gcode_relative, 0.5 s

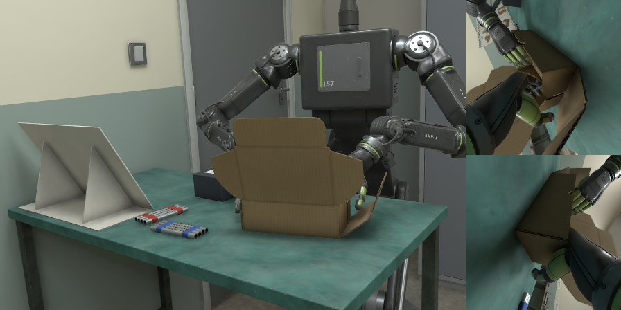R 539 -124 35, 80 -1 -61, 2 100 1, 61, tips 15 8 124, 21 84 125, 4 84 125, -12 85 121, -28 87 109. L 517 102 59, 72 12 -68, -2 99 15, 49, tips 14 -11 124, 21 -76 126, 4 -75 126, -14 -74 122, -28 -78 111. Base. Camera 1549 375 399, -86 -46 -19, -46 88 -6

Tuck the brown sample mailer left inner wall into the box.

T1 G91 G1 X-0.9 Y0.7 Z13.0 A-0.4 B2.1 C-0.1 S60.6
T2 G91 G1 X-8.0 Y41.4 Z82.8 A-8.1 B14.9 C-0.1 S60.8
T2 M100 (thumb) -0.1 -1.8 -0.1
T2 M100 (index) -0.4 -2.8 -0.3
T2 M100 (middle) -0.6 -6.0 0.0
T2 M100 (ring) 0.8 -5.2 -0.9
T2 M100 (little) 1.0 -4.0 -0.8
